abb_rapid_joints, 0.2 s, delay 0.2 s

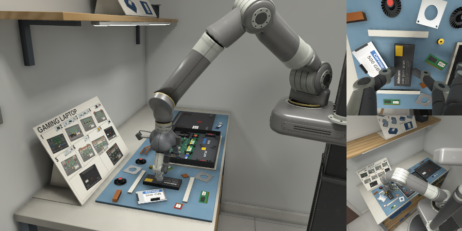R joints -60 51 -27 100 24 44 79, 493 354 57, 0 0 -100, 22 -98 0, 41, tips 0 -34 176, 30 125 157, 0 31 178, -30 124 157. Torso joints 873. Base. Camera 40 1160 593, 43 -84 -32, -89 -46 2
MoveAbsJ [-59.7,51.0,-26.7,99.8,23.6,43.6,79.2], vmax, fine, tool0;
g_MoveTo 41.1;
Set_thumb [0.0,-33.5,176.3];
Set_index [30.3,124.8,156.8];
Set_middle [0.0,30.9,178.1];
Set_ring [-30.3,124.4,157.2];
Set_torso [873.3];
Set_base [0.0,0.0,0.0];

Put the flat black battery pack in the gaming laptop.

MoveAbsJ [-59.1,52.4,-25.9,99.3,24.6,42.5,79.0], vmax, fine, tool0;
g_MoveTo 41.6;
Set_thumb [0.0,-33.7,176.2];
Set_index [30.3,124.8,156.9];
Set_middle [0.0,31.4,178.0];
Set_ring [-30.3,124.4,157.3];
Set_base [-0.1,0.0,0.0];
